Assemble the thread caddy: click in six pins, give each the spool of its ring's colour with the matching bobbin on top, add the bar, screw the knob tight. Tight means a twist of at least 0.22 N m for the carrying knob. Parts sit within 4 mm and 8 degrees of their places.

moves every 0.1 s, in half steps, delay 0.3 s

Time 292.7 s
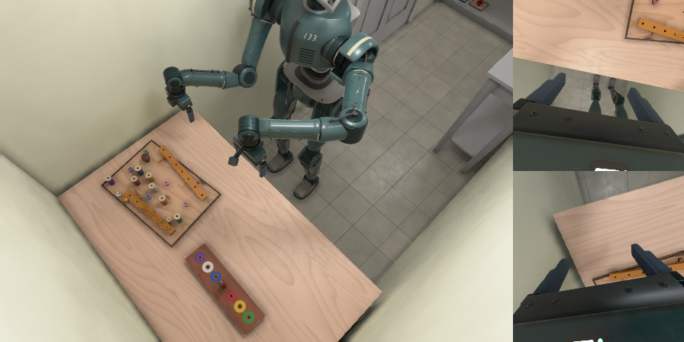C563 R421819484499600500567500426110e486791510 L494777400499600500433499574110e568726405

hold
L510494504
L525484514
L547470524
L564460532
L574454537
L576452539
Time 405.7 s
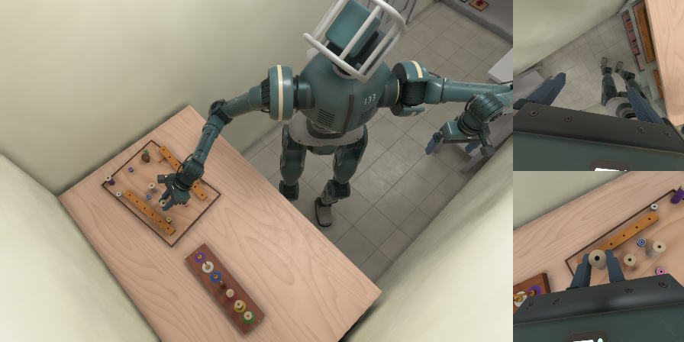C563 R414821374440572466450500587026e463797464 L643741391499600499400499496110e699721427

R569484411500482500500e495502428
R570486412499482499500e500504425
R571486411499482499500e507504423
R570490412500484500500e514502421
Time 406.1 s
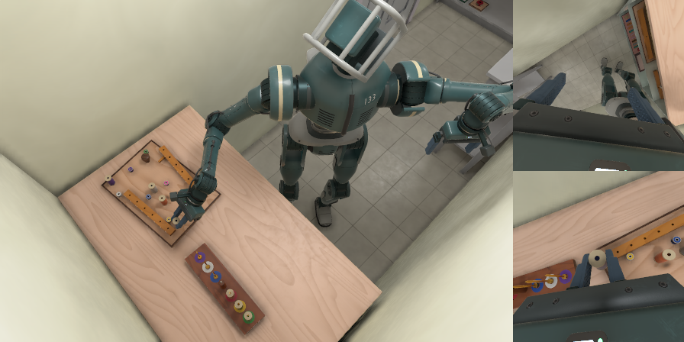C563 R428818356444572458440500580026e461798449 L643741391499600499400499496110e699721427

R570494412500484500500e521502422
R570496412500482500500e528504423
R566498417499484499500
R560500427499486499500
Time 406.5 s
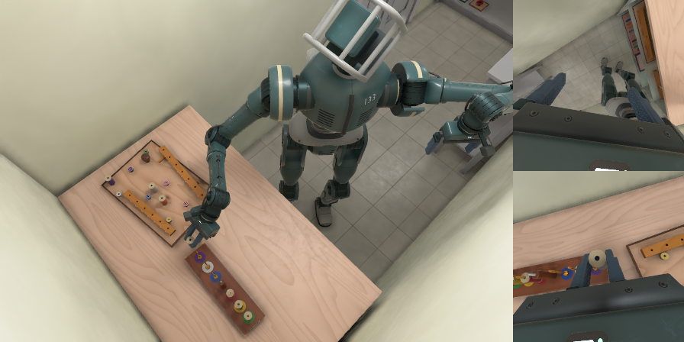C563 R443815337450572452431500572026e463798433 L643741391499600499400499496110e699721427

R545500446500488500500
R529500464500492500500
R513500482
R504500496
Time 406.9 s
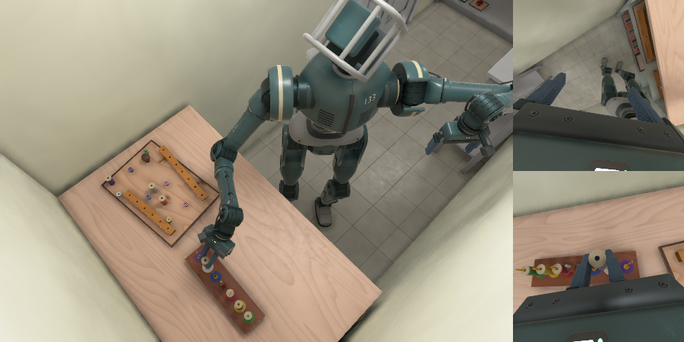C563 R457814320456572447423500564026e469798419 L643741391499600499400499496110e699721427

hold
hold
R499510501
R499520501
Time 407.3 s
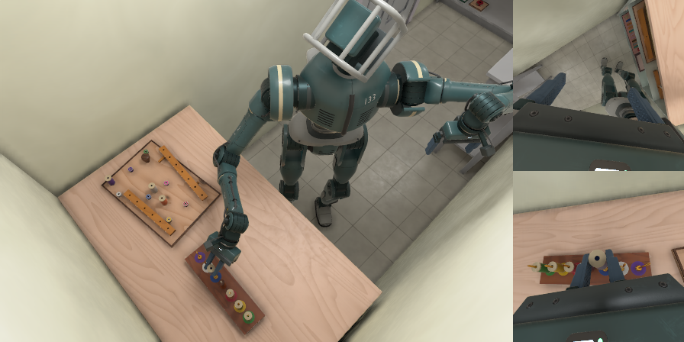C563 R460814317457572446422500562026e470798417 L643741391499600499400499496110e699721427

R500524500
R500524500
R500534500
R500546500
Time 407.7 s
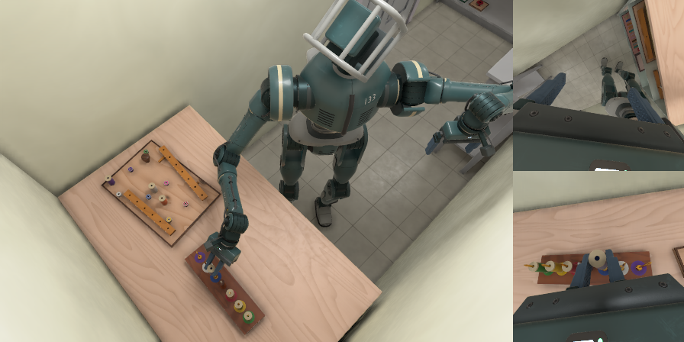C563 R460818317457572446422500562026e471799418 L643741391499600499400499496110e699721427

R500560500e515516513
R500570500e518518513
R500558500e513514509
R500538500e507508507
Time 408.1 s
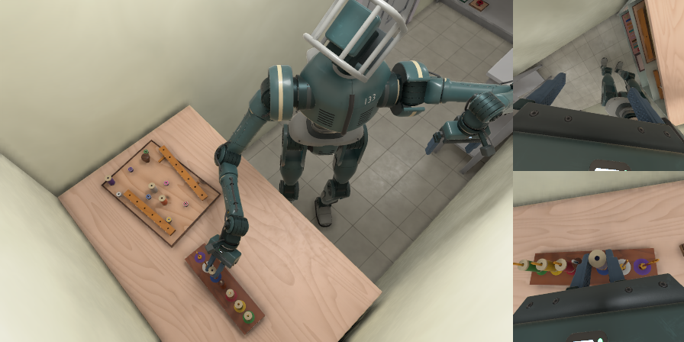C563 R460827317457572446422500562026e472801420 L643741391499600499400499496110e699721427

R500516500
hold
hold
R500500500500500500510
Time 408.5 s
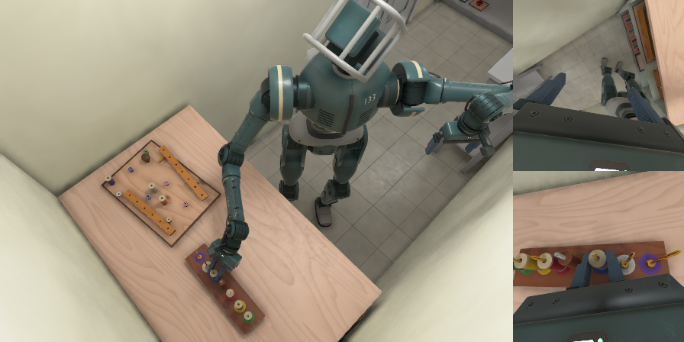C563 R460836317457572446422500562026e474803422 L643741391499600499400499496110e699721427

hold
hold
hold
R500496500
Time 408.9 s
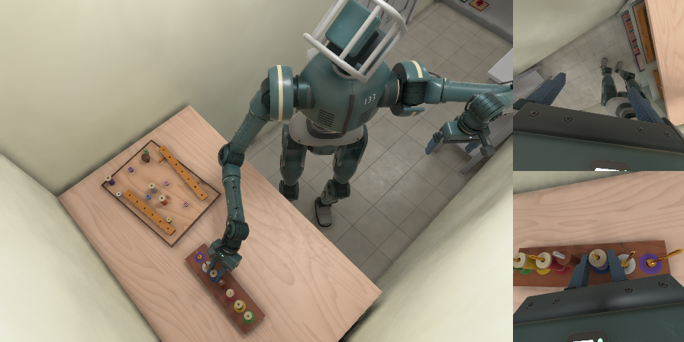C563 R460836317457572446422500562036e474803422 L643741391499600499400499496110e699721427

R500482500
R500462500
R500436500
R497418503
R480422522501506499500
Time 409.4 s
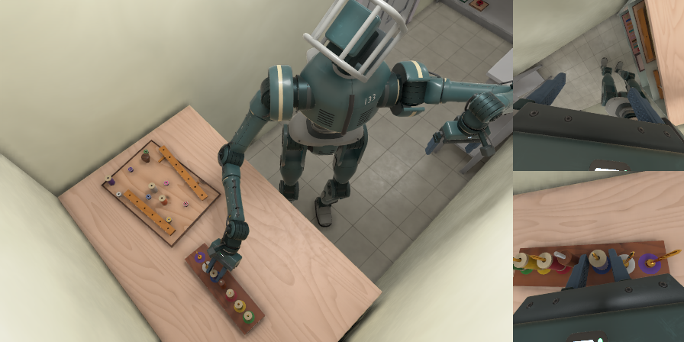C563 R460834317457572446422500562036e473802421 L643741391499600499400499496110e699721427

R463444547503510497510e474490520
R446476570504516496500e474496544
R434502583505518497500e471498560
R431514586507520495500e473498567
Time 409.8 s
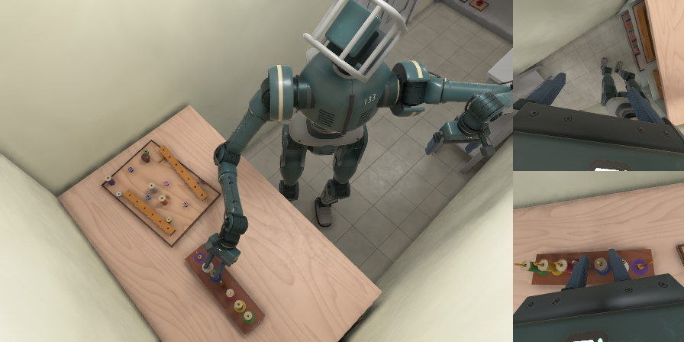C563 R457818320456572447424501564036e468799422 L643741391499600499400499496110e699721427

R431516586505520494500e477496565
R431516586504520496500e480494568
R433516587504520496500e485494567
R433516587504522496500e489496563
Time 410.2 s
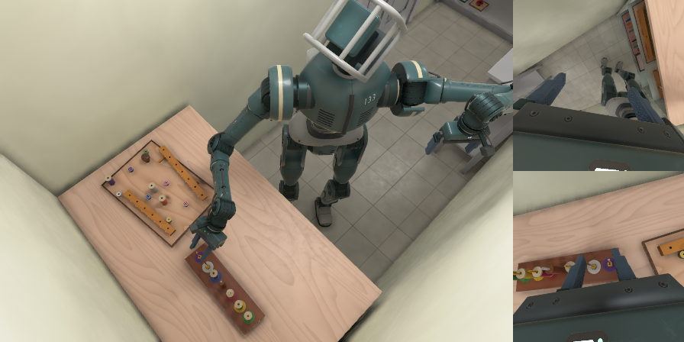C563 R443818337452576456433501574046e463798435 L643741391499600500400499496110e699721427

R433516587505522494500e495496560
R433516587505520494500e499496558
R433516587505520494500e502496555
R433516587504520496500e503496551
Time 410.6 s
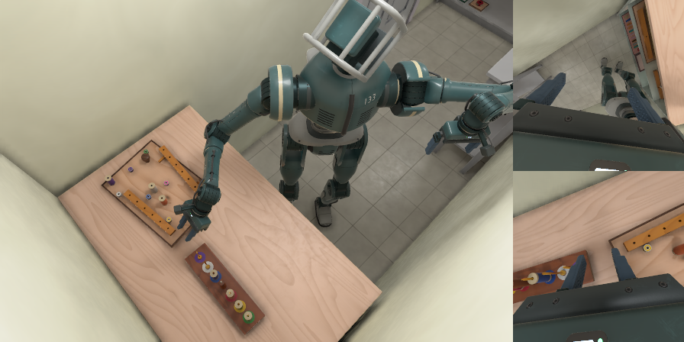C563 R429822356449579465445501583046e460797450 L643741391499600500400499496110e699721427

R434516586503520494500e507496546
R434516586503520494500e508496542
R433514587503520494500e505494537
R434514586503520494500e503494532
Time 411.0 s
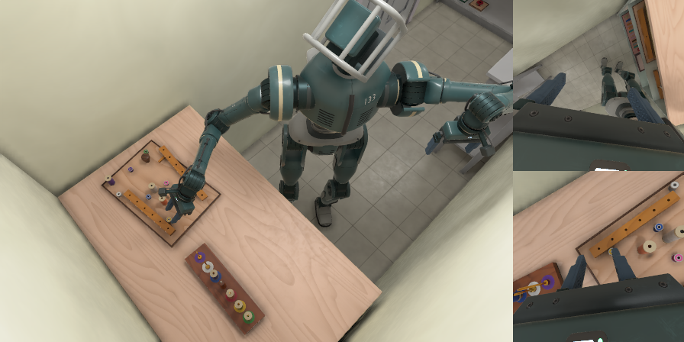C563 R414825375449582475457501590046e461796461 L643741391499600499400499496110e699721427

R435514584503520494500e503494527
R441514578504520496500e503492521
R449512569504516496500e499492516
R463510550501512496500
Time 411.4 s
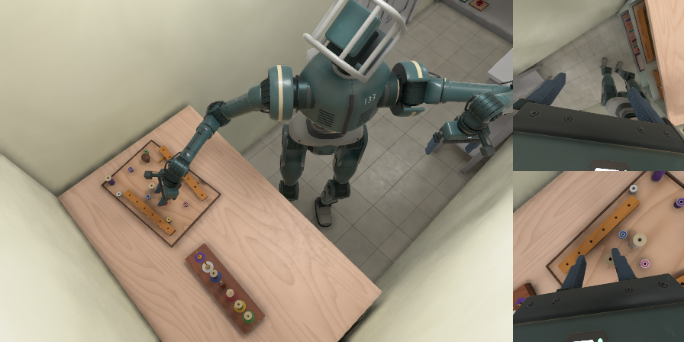C563 R400828393450585484471501596046e462795468 L643741391499600499400499496110e699721427

R476506532500508497500
R487502515
hold
hold
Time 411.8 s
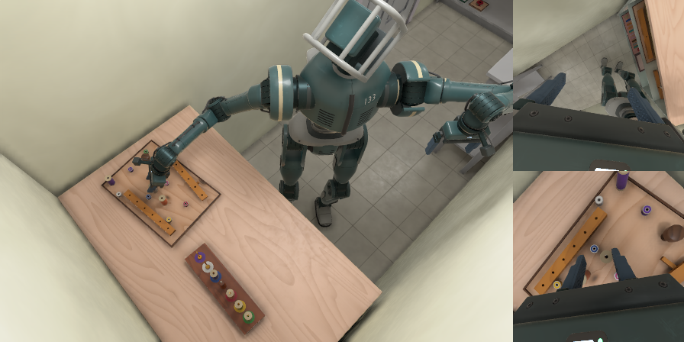C563 R391831406452587490481501598046e462794471 L643741391499600499400499496110e699721427

hold
hold
R500516500
R501532501
R501548501
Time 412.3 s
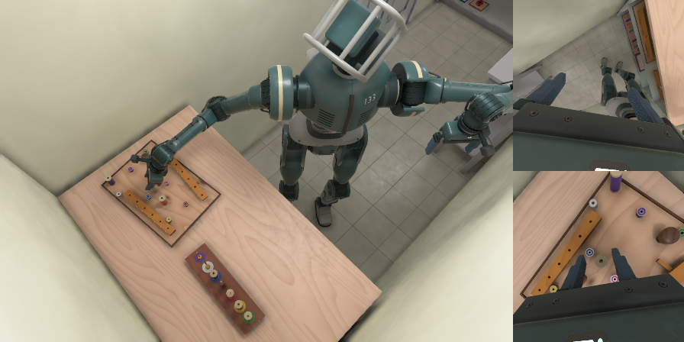C563 R389831408452587491482501598046e462794471 L643741391499600499400499496110e699721427

R500552500500500500494
R501544499
R501528499
R500514500
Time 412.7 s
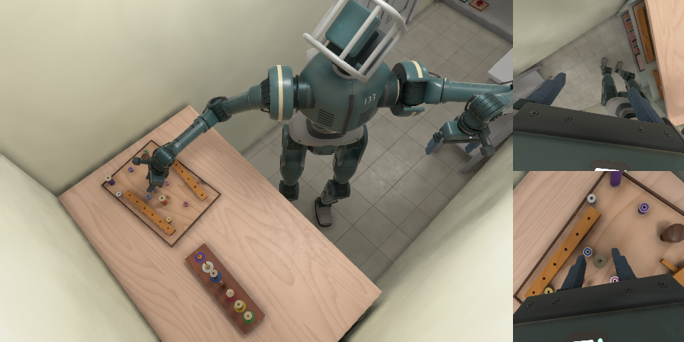C563 R390838408452587491482500598045e464796470 L643741391499600499400499496110e699721427

hold
hold
R500500500500500500482
hold
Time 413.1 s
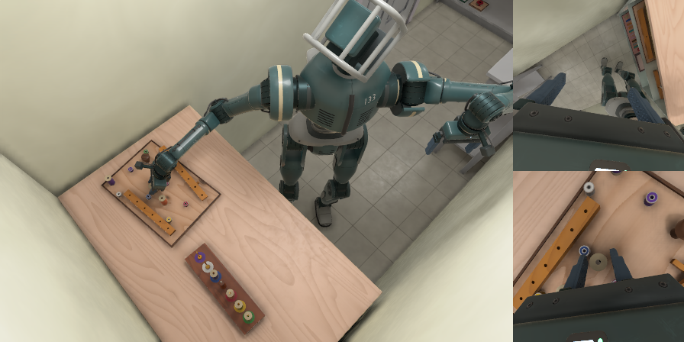C563 R390844408452587491482500598040e465796470 L643741391499600499400499496110e699721427

hold
hold
hold
hold
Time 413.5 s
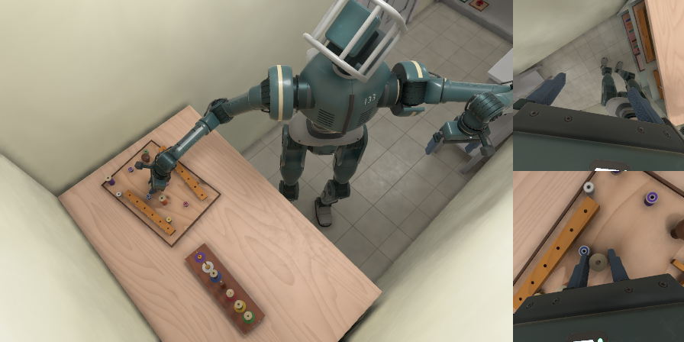C563 R390844408452587491482500598025e465796470 L643741391499600499400499496110e699721427

R501482499
R504464496
R515444481500496500500e491494498
R529436462500490500500e490494491
R543438439500484500500e486492482
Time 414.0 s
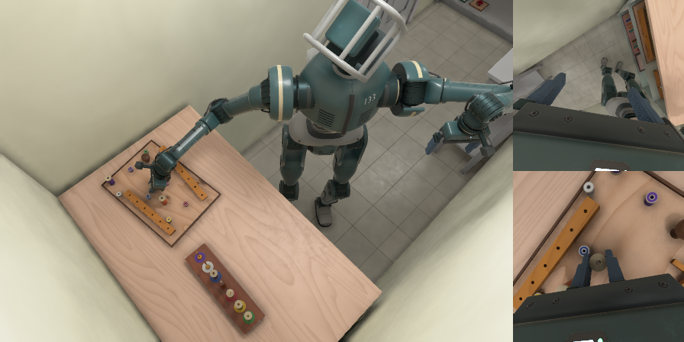C563 R390841407451587491482500598025e464796471 L643741391499600499400499496110e699721427

R555452423500482500500e483494474
R563468414500478500500e484496467
R567476410500476500500e485498463
R567480410500478500500e485496457
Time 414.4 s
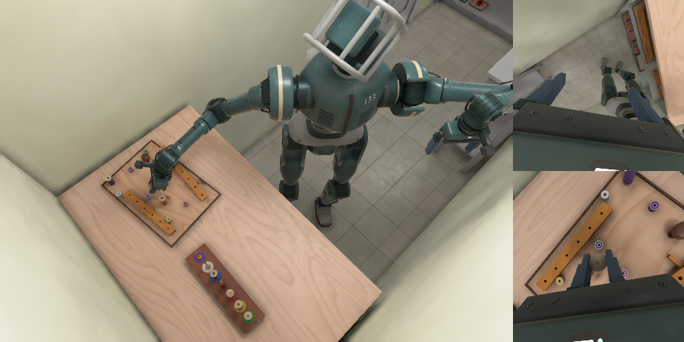C563 R397829398452587487474500597025e461794467 L643741391499600499400499496110e699721427

R567482410500478500500e485496451
R567482410499476499500e486494447
R567482413499476499500e487494445
R569480411499478499500e488494438
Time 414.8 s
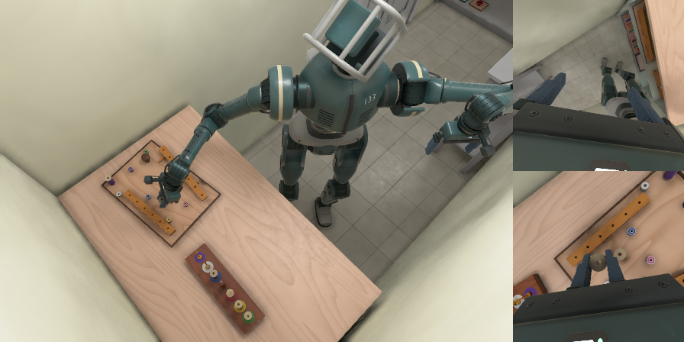C563 R411824379454587480459500591025e458794458 L643741391499600499400499496110e699721427

R569482408500478500500e492494431
R567482410500476500500e497494428
R566482411500476500500e503494428
R569484411499476499500e510496426
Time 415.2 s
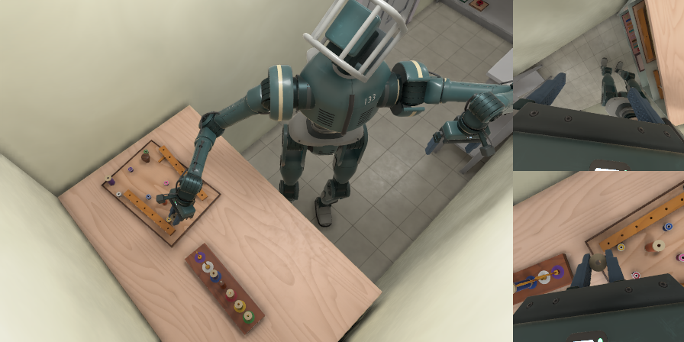C563 R425819360459587472444500583025e456792445 L643741391499600499400499496110e699721427

R567488413499478499500e518498425
R562492419499480499500e524500431
R555496429499482499500e525500439
R542500447500486500500e522502455
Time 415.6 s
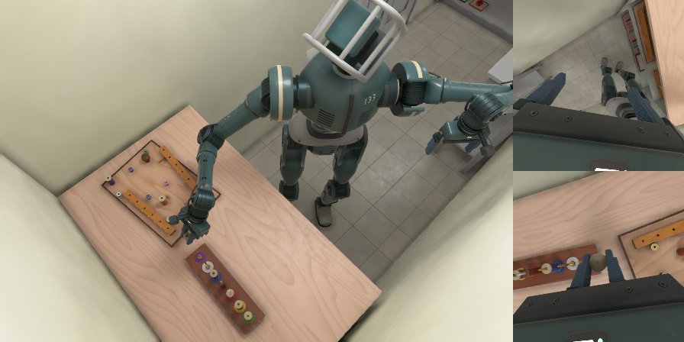C563 R440816341464587465431500572025e457791429 L643741391499600499400499496110e699721427

R528500466500490500500
R513498482
hold
hold
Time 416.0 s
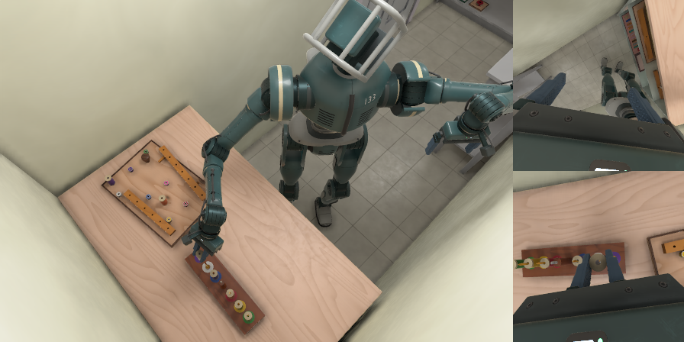C563 R450815327468587462423500564025e462791419 L643741391499600499400499496110e699721427

hold
R500510500
R500520500
R500526500
R500524500
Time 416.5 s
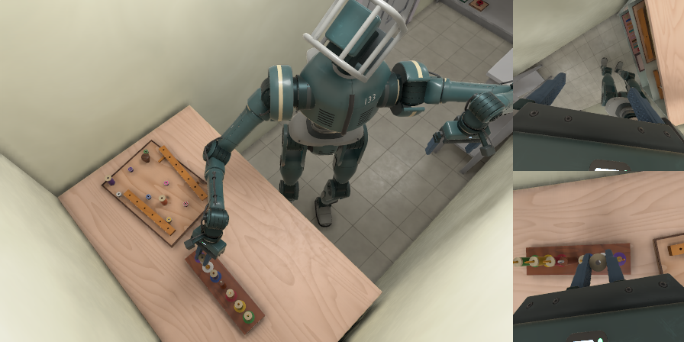C563 R451815326469587461422500563025e462791418 L643741391499600499400499496110e699721427

R500532500
R500546503
R499562501
R500570500
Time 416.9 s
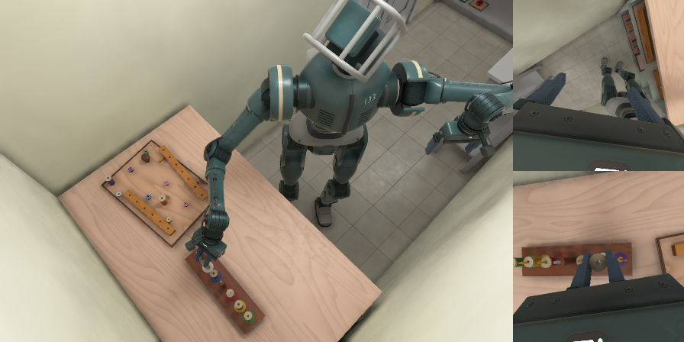C563 R451820325469587461422500563025e463793420 L643741391499600499400499496110e699721427

R500558500
R500536500
R500516500
R501506501
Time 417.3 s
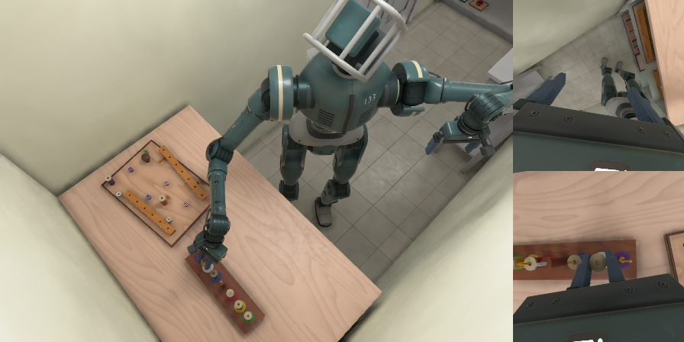C563 R451834326469587461422500563025e465796422 L643741391499600499400499496110e699721427

Re504506501
hold
hold
R500500500500498500511
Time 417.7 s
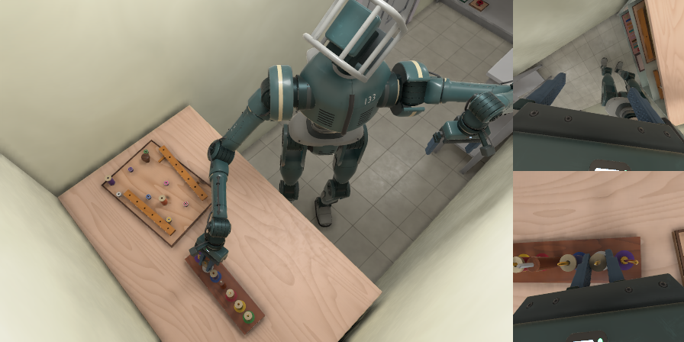C563 R451837326469587461422500563025e466797422 L643741391499600499400499496110e699721427

hold
R500500500500500500500
hold
R501496499
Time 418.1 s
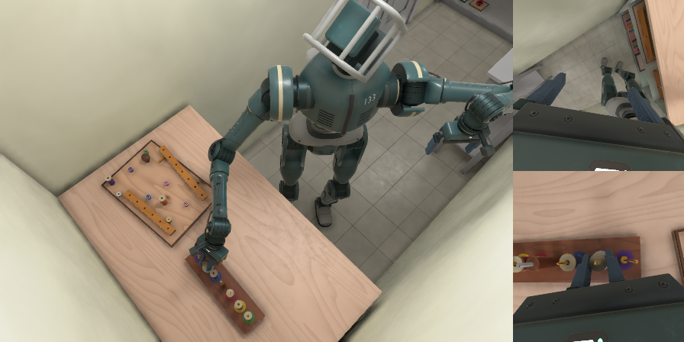C563 R451837326469587461422500562030e466797422 L643741391499600499400499496110e699721427

R500482500
R500462500
R497436500
R493418505
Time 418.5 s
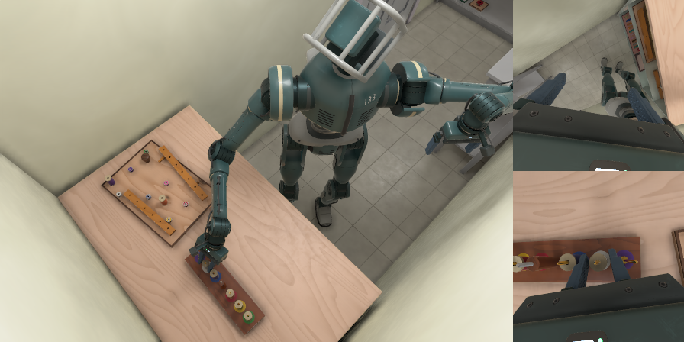C563 R452836326469587461422500562036e466797422 L643741391499600499400499496110e699721427

R472428523499506501500e477482511
R444454544496512504510e472488537
R427484561495514503500e469492561
R417500568493516505500e470492573
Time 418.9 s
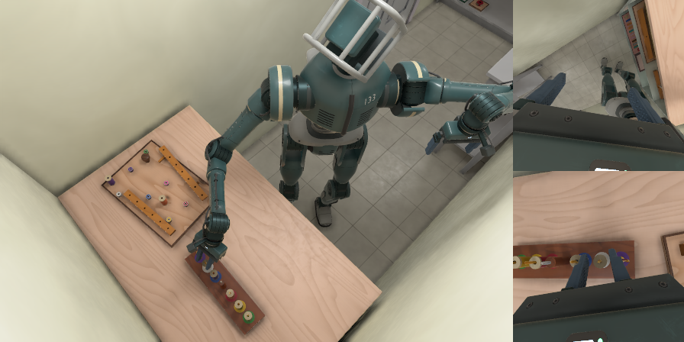C563 R450822327469586461422500563036e461793422 L643741391499600499400499496110e699721427

R413510570495516506500e476492575
R415512569495516506500e483494570
R416510570495516506500e488496567
R415510571496516507500e494496564
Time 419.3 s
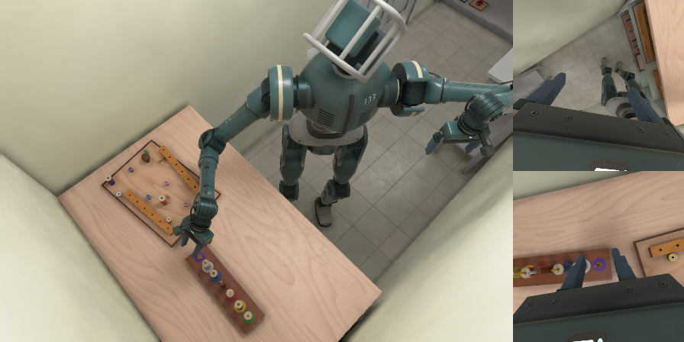C563 R435819340462584461429501571046e455791436 L643741391499600499400499496110e699721427

R415510571495516509500e499498558
R415512571495518509500
R415512571496518507500
R416510570496516507500
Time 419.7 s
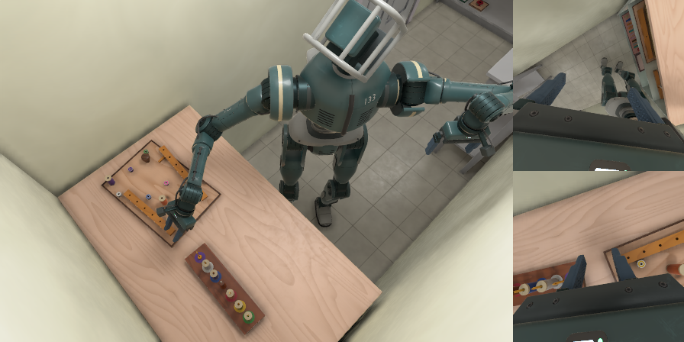C563 R416821355454580463438501578046e454790450 L643741391499600499400499496110e699721427

R416510570496516507500
R416510573496516507500
R418510571496516507500e510504525
R418510571496516507500
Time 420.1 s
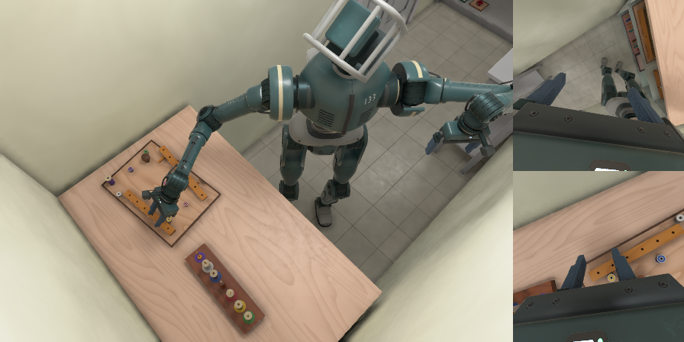C563 R398824370445577466448501585046e455790459 L643741391499600499400499496110e699721427

R415510571498518509500
R415510571498518509500
R418510571498516509500
R418508571498516509500
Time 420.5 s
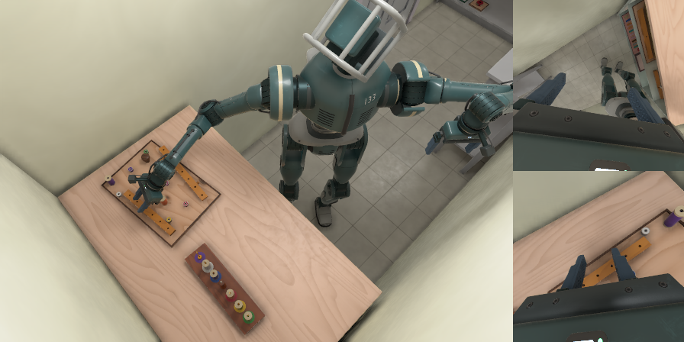C563 R380826385438573471458501591046e456789464 L643741391499600499400499496110e699721427

R416508573498516509500
R418510571498516509500e491492489
R424510567498516509500e491494484
R434508556499514507500
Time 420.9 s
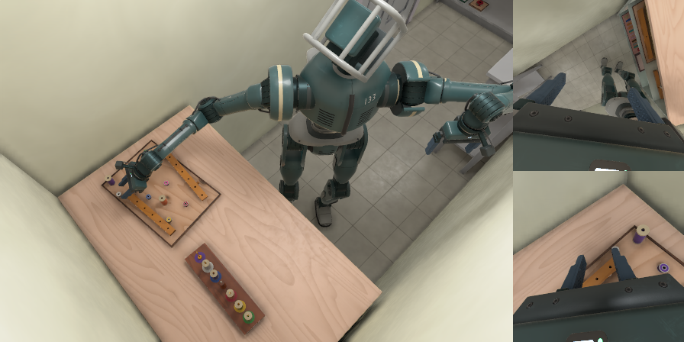C563 R362828401431569478470500595046e454787465 L643741391499600499400499496110e699721427

R450504541499510507500
R468502527499506504500
R484502515
hold
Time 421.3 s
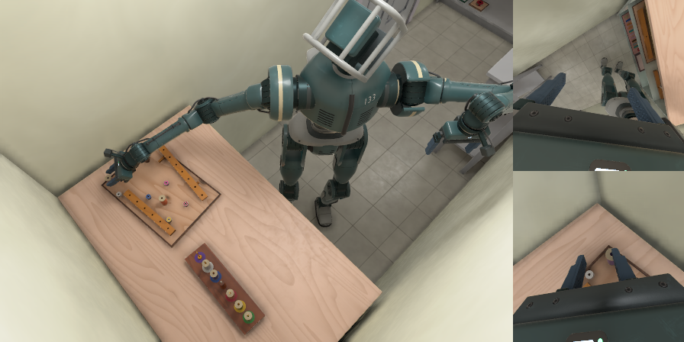C563 R347830414425565484480500598046e451785462 L643741391499600499400499496110e699721427

hold
hold
hold
R501516499
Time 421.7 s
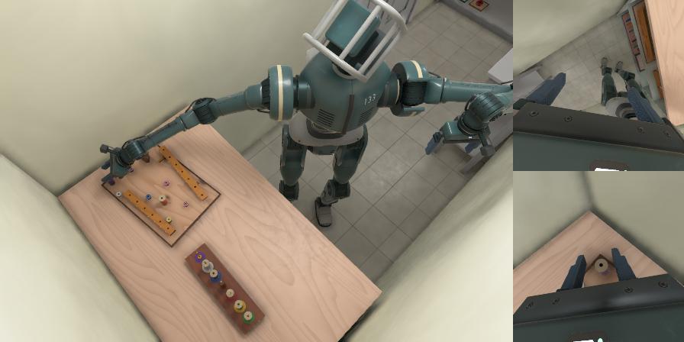C563 R344830417424563485481500598046e451784461 L643741391499600499400499496110e699721427

R501532499
R500548500
R500554500500500500494
R500544500
R500528500
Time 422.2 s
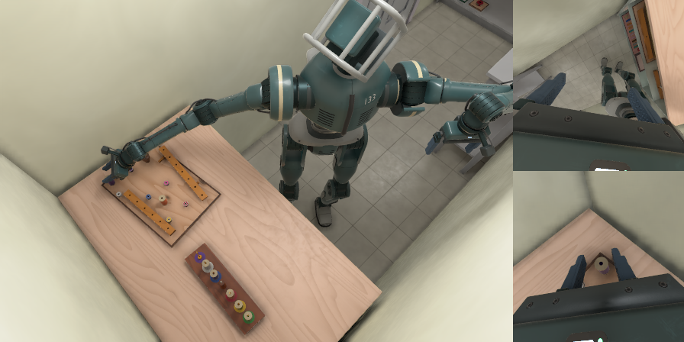C563 R344835417424563485481501598046e451785458 L643741391499600499400499496110e699721427

R500512500
hold
hold
R500500500500500500482
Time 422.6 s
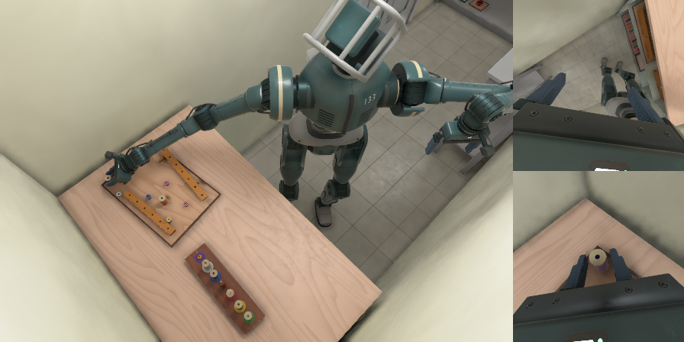C563 R344843417424563485481500598040e451786455 L643741391499600499400499496110e699721427

hold
hold
hold
hold
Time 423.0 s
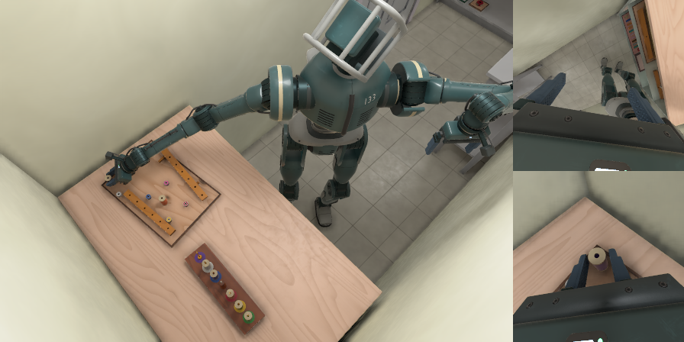C563 R344843417424563485481500598028e451786455 L643741391499600499400499496110e699721427

hold
R501484499
R505468494
R527460479500496500500e513510530
R550460459500492500500e523522537
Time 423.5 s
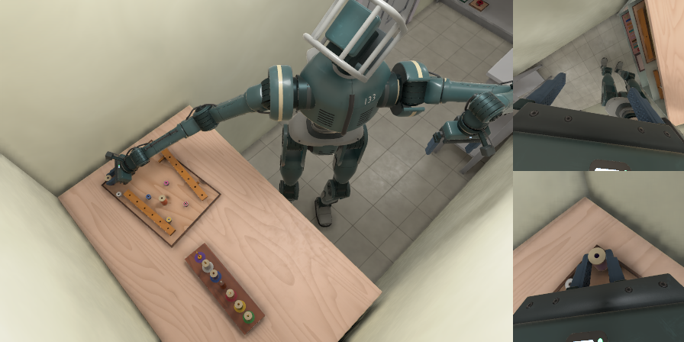C563 R344842416424563485481501598026e451786456 L643741391499600499400499496110e699721427

R569468444500490500500e529526534
R580476435500488500500e528526525
R585482431500486500500e527524518
R587484430500486500500e525524511
